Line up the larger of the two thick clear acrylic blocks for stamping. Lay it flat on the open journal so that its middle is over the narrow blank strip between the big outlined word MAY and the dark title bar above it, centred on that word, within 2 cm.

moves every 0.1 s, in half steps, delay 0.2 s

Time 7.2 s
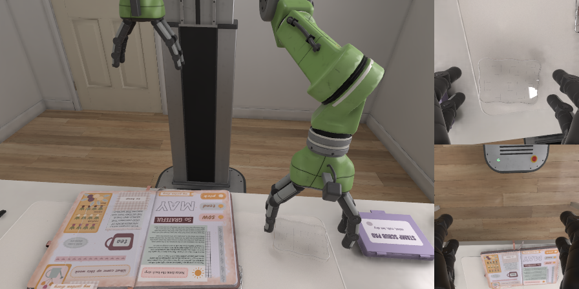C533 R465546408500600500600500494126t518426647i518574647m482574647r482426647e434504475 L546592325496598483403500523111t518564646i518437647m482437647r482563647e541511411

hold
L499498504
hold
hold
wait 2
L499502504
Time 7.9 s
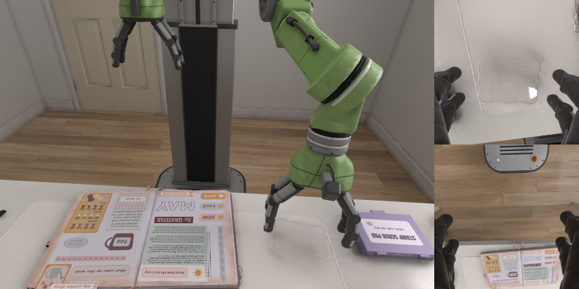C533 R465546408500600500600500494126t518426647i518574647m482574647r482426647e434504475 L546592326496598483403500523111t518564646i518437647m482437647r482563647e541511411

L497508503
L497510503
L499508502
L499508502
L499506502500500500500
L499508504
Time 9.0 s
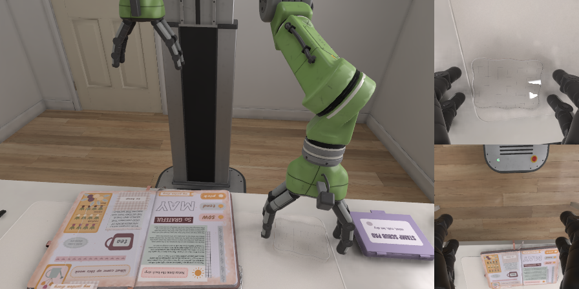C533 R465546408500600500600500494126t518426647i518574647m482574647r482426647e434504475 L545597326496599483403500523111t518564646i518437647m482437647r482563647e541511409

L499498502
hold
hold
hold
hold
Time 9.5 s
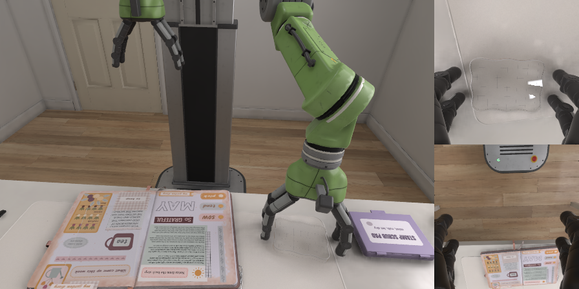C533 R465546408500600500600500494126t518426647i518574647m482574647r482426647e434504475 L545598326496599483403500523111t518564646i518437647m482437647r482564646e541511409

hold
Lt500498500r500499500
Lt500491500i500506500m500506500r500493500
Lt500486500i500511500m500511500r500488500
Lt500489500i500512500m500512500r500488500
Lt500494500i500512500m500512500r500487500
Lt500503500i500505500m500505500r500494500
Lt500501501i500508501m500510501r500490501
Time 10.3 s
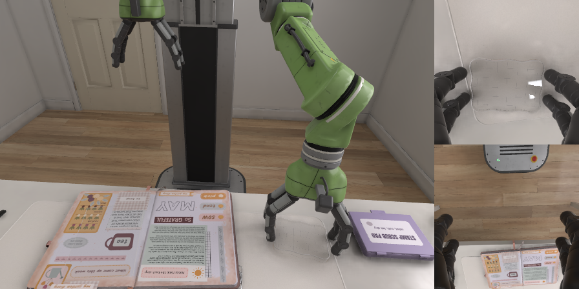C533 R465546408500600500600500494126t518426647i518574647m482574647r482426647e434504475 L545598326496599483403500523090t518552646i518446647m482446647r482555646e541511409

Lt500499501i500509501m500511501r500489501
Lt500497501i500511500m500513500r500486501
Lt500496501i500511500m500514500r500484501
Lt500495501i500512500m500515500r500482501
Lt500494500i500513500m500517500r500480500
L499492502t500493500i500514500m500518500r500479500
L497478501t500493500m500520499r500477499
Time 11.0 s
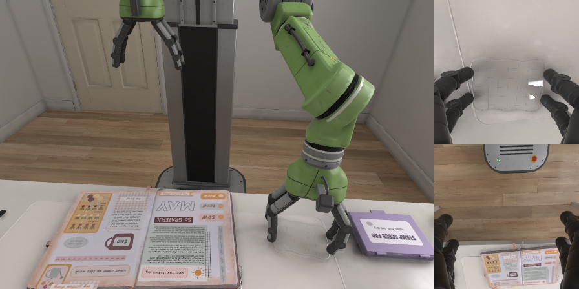C533 R465546408500600500600500494126t518426647i518574647m482574647r482426647e434504475 L545598326496598483403500523084t518552648i518453647m482448647r482553647e541511409

L483458506500498500500t500494500i500514499m500521499
L458438510500494500500t500496500i500515499m500522499r500475499
L432444517500492500500t500496500i500516498m500523499r500473499
L411462520500490500500t500495500i500517498m500524498r500471498
L400482522502488501500t500494500i500518498m500525498r500470498
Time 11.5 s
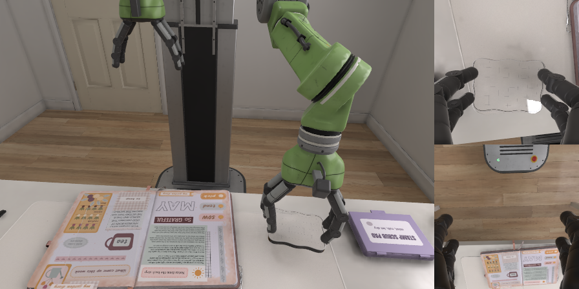C533 R465546408500600500600500494126t518426647i518574647m482574647r482426647e434504475 L541590327496598483402500521072t518545648i518457647m482450647r482554646e539512413

L396492521502488501500
L395496523502488501500
L397498525500488500500
L397500523499488502500
L397504523499488502500
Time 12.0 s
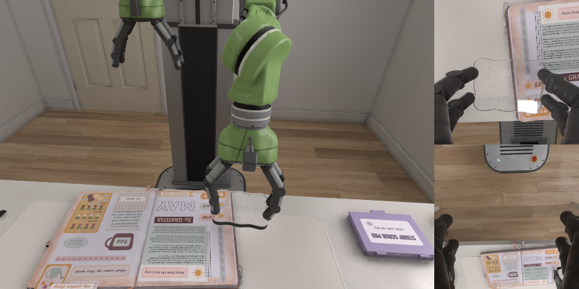C533 R465546408500600500600500494126t518426647i518574647m482574647r482426647e434504475 L512585333499599483400500509072t518545648i518457647m482450647r482554646e527512419

L407512521500490500500
L422526520502494501500
L450530513
L478528507499498502500
L495518502
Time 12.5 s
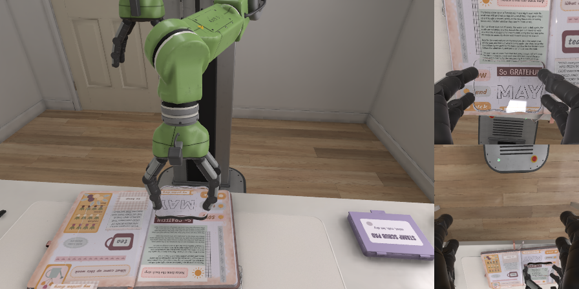C533 R465546408500600500600500494126t518426647i518574647m482574647r482426647e434504475 L489588338501599483400501500072t518545648i518457647m482450647r482554646e518511418

hold
hold
hold
hold
L502502501
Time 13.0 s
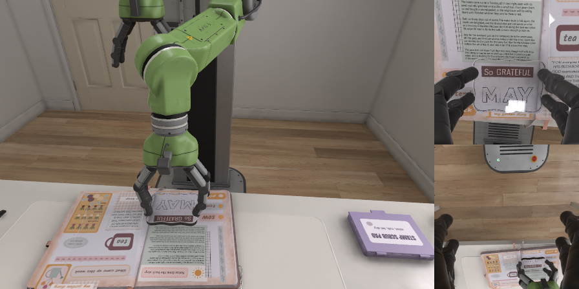C533 R465546408500600500600500494126t518426647i518574647m482574647r482426647e434504475 L486592339500599483400500500072t518545648i518457647m482450647r482554646e517511418

L502506501
L502506501
L502506501
L502506501
L503510503
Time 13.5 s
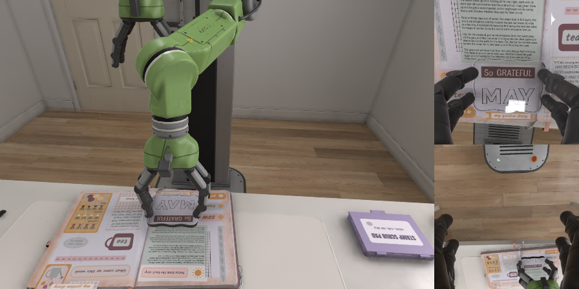C533 R465546408500600500600500494126t518426647i518574647m482574647r482426647e434504475 L487594339500599483400500500072t518545648i518457647m482450647r482554646e517511417

L501498503
hold
hold
hold
hold
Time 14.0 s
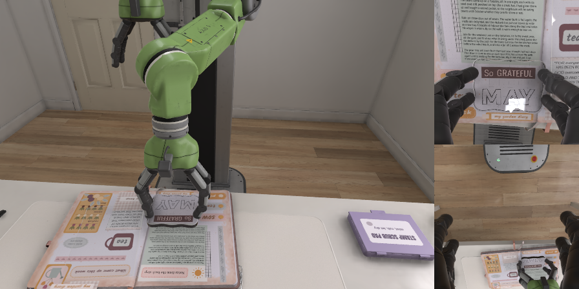C533 R465546408500600500600500494126t518426647i518574647m482574647r482426647e434504475 L487594338500598483400500500072t518546648i518457647m482450647r482554646e516511417

hold
L501500503496498500500
L502502505489498500500
L502502507485500501500
L502502507482500502500
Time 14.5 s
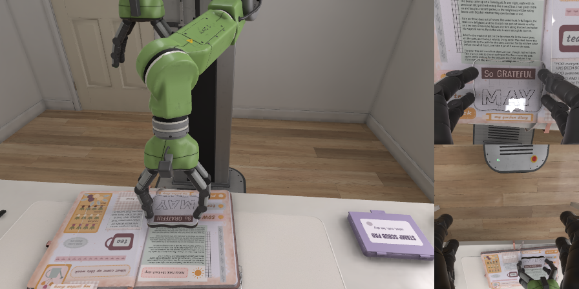C533 R465546408500600500600500494126t518426647i518574647m482574647r482426647e434504475 L487594338500598482400500499072t518546648i518457647m482450647r482554646e517512418

L500502506485500501500
L500506504
L502498501502500501500
L502498501502500501500
hold
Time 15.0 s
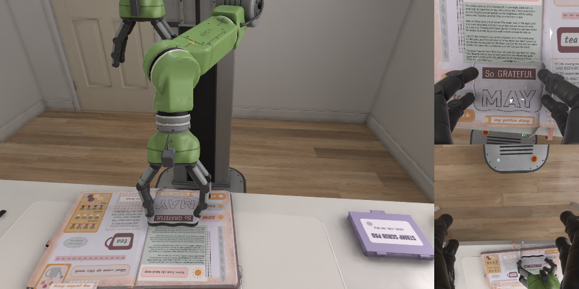C533 R465545408500600500600500494126t518426647i518574647m482574647r482426647e434504475 L487594339500595470400500499072t518545648i518457647m482450647r482554646e519516425

hold
hold
hold
Lt500495500i500515498m500521499r500474499
L499500502497500501500t500498500i500506500m500509500r500489501
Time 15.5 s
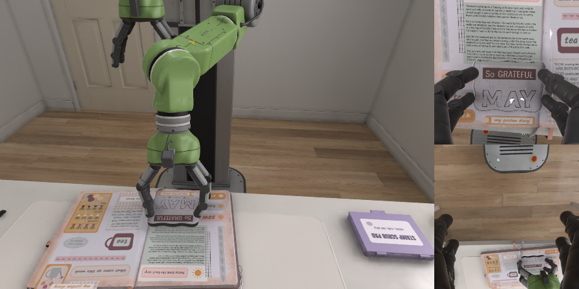C533 R465546408500600500600500494126t518426647i518574647m482574647r482426647e434504475 L487594339500596471400500499072t518546648i518458647m482450647r482554646e519516425

L499498502t500501500i500499500m500499500r500501500
Li500498500m500499500r500501500
Lt500502500i500497500m500498500r500501500
Lt500503500i500497500m500498500r500501500
Lt500506500i500494500m500495500r500504500
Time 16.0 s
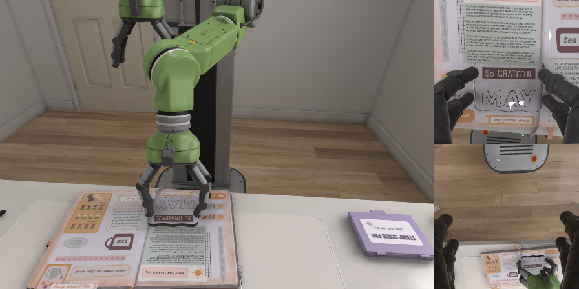C533 R465546408500600500600500494126t518426647i518574647m482574647r482426647e434504475 L487594339500595470400500499073t518546648i518457647m482449647r482557646e519516426

Lt500511499i500486499m500490500r500508500
Li500487499r500506500
Lm500495500r500502500
Lm500500499r500498500
Lt500501500i500498500m500502500r500497500
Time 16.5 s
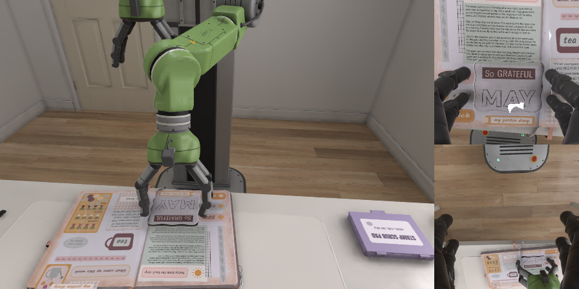C533 R465546408500600500600500494126t518426647i518574647m482574647r482426647e434504475 L487594339500595470400500499095t518556647i518445647m482440647r482563646e519516426

Lr500496500
L501490503
L501478503
L502458505
L503440510
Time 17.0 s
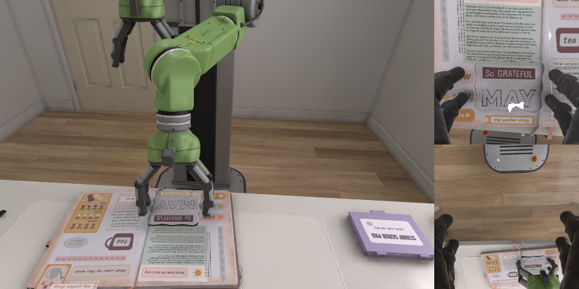C533 R465546408500600500600500494126t518426647i518574647m482574647r482426647e434504475 L487593339500595470400499499102t518559647i518441647m482441647r482560646e519516426

L506430517
L511428523
L512432526500500500500
L510442525
L508458518
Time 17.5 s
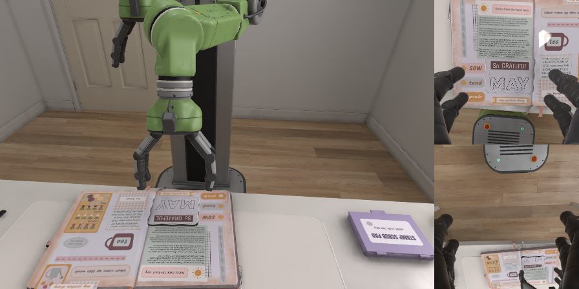C533 R465546408500600500600500494126t518426647i518574647m482574647r482426647e434504475 L488578342500595469400499499102t518559647i518441647m482441647r482559646e522515431

L504474512501500498500
L502486507
hold
hold
hold
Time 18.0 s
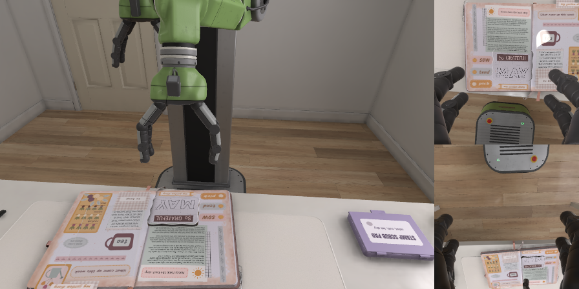C533 R465546408500600500600500494126t518426647i518574647m482574647r482426647e434504475 L490568346500595469400500499102t518559647i518441647m482441647r482559646e523514435

hold
hold
hold
hold
hold
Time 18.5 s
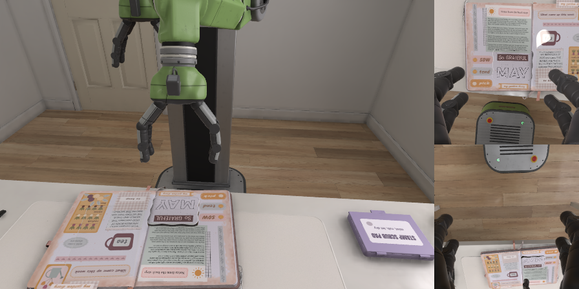C533 R465546408500600500600500494126t518426647i518574647m482574647r482426647e434504475 L490568346500595469400500499102t518559647i518441647m482441647r482559646e523514435

hold
hold
hold
hold
hold
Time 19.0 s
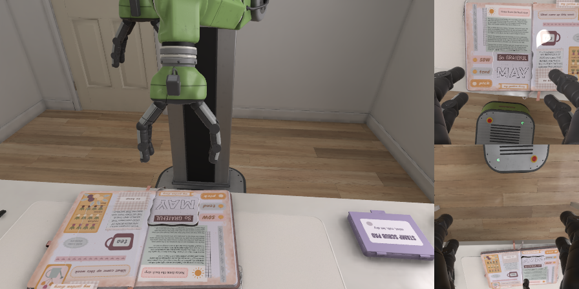C533 R465546408500600500600500494126t518426647i518574647m482574647r482426647e434504475 L490568346500595469400500499102t518559647i518441647m482441647r482559646e523514435

done
